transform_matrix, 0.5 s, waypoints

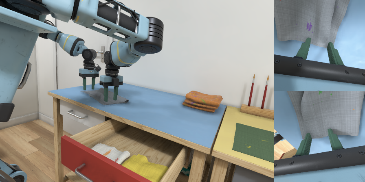R 471 -93 807, 0 0 -100, 97 -23 0, 44. L 523 157 807, 0 0 -100, -98 22 0, 44. Base. Camera -122 -685 1058, 79 57 -23, 60 -79 9
right matrix: 0.232 0.973 0.002 0.471 0.973 -0.232 -0.001 -0.093 0.000 0.003 -1.000 0.807; gripper: 0.044
left matrix: -0.217 -0.976 0.003 0.523 -0.976 0.217 -0.001 0.157 0.000 -0.003 -1.000 0.807; gripper: 0.044
base: 0.000 0.000 0.000

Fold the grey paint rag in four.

right matrix: 0.127 0.992 0.003 0.469 0.992 -0.127 0.000 -0.096 0.000 0.003 -1.000 0.846
left matrix: -0.121 -0.993 0.006 0.521 -0.993 0.121 -0.001 0.155 0.000 -0.006 -1.000 0.848
